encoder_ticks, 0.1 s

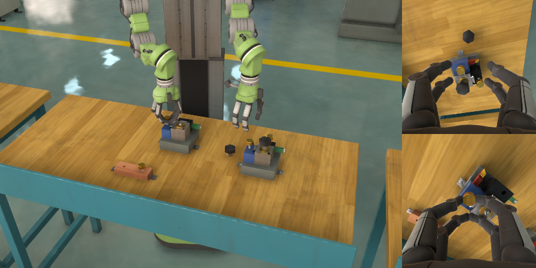R joints -24 -22 49 84 123 143 34, 392 -58 114, -1 0 -100, -40 92 0, 18, tips 18 -16 145, 18 18 146, -18 5 141, -18 -5 141. L joints 5 -25 84 47 50 -134 16, 476 232 173, 0 0 -100, -88 48 0, 64, tips 19 40 147, 18 -40 147, -18 -40 147, -18 40 147. Torso joints 847. Base. Camera 1732 171 991, -82 -7 -57, -7 100 -2
1773,1792,2603,3005,3453,3680,2434,18,18,-16,145,18,18,146,-18,5,141,-18,-5,141,2105,1762,3008,2580,2615,523,2230,64,19,40,147,18,-40,147,-18,-40,147,-18,40,147,847,0,0,2048

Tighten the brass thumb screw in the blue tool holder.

1790,1819,2543,3057,3424,3719,2728,3,18,17,126,18,-28,115,-18,-26,119,-18,26,119,2105,1762,3008,2580,2615,523,2230,64,19,40,147,18,-40,147,-18,-40,147,-18,40,147,847,0,0,2048
